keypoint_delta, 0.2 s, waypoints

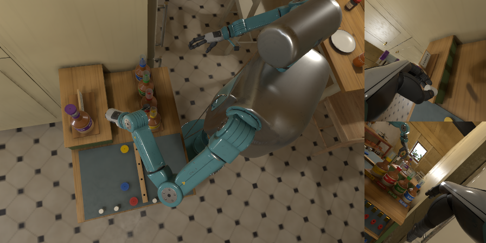R 242 982 720, -47 88 -11, -86 -48 -19, 96, tips 15 -12 123, 21 106 124, 4 106 125. L -139 974 301, -1 100 0, 91 1 -40, 13, tips 16 -30 124, 24 -56 125, 7 -60 125. Base. Camera 1194, 14 94 30, 99 -15 0

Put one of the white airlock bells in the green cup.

R500500500500500501500500501t500500500i500500500m500500500 L540460590487500502513500498t501490497i499505498m499504498 B500500500
